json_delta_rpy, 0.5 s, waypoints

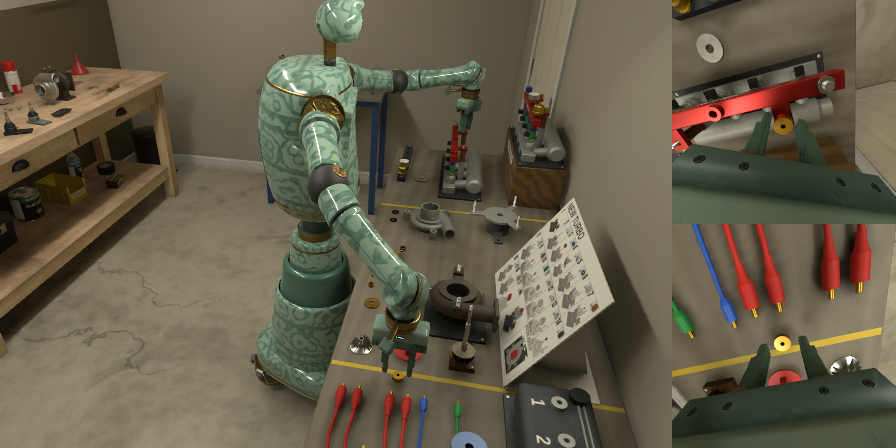R 279 -754 39, -1 0 -100, -99 13 1, 41. L 540 397 175, -1 1 -100, 56 83 0, 34. Base. Camera 221 -1550 851, -8 86 -50, 100 10 0

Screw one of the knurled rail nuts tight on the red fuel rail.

{"right": {"position": {"x": 0.0, "y": -0.1, "z": 0.0}}, "left": {"position": {"x": 0.0, "y": -0.5, "z": -0.8}, "rotation": {"roll": -0.4, "pitch": -0.7, "yaw": 59.5}}, "base": {"forward": -0.1, "left": 0.1, "turn_left": 0.0}}
